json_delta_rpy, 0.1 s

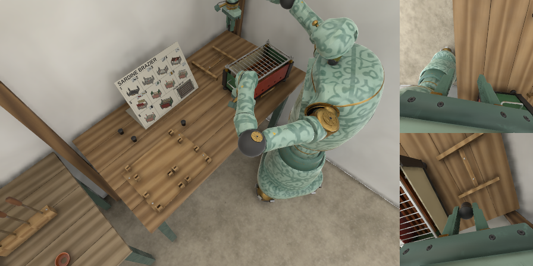R 604 -353 1058, 0 1 -100, 79 -62 0, 26. L 402 166 995, 0 1 -100, 79 -61 0, 51. Base. Camera 330 855 1912, 20 -48 -85, -94 -33 -4

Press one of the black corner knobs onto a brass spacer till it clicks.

{"right": {"grip": 0.15}, "base": {"forward": -6.5, "left": 20.0, "turn_left": -2.8}}
